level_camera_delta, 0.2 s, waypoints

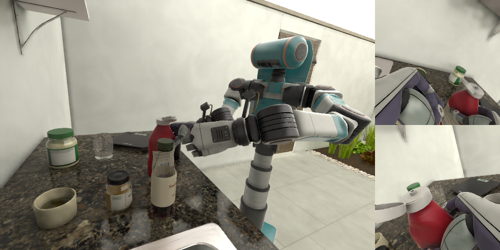R -68 222 559, -66 53 -53, -63 0 78, 51, tips 14 13 122, 21 80 123, 4 79 123, -13 77 120, -28 76 107. L 18 161 465, -42 47 78, 88 0 47, 0, tips 22 -45 80, 18 -50 119, 6 -37 88, -9 -31 78, -20 -32 71. Camera 355, 2 26 96, 100 -7 0

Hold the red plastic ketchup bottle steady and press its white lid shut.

R532507491500500500485t504521496i499487499m500491498r500496499l500500500 L500500500500500500501t500500500i500500500m500500499r500499500l500500500
